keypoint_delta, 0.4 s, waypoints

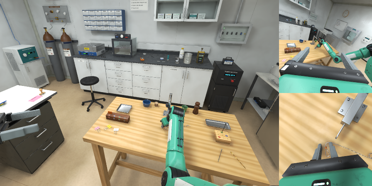R 183 689 730, -19 89 42, 91 0 42, 25. L -322 279 321, 84 11 53, 54 -19 -82, 110. Camera 704, 0 50 87, 100 0 0

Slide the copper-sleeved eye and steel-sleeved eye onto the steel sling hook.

R497505502523500509478500489 L499501503500500499500501499
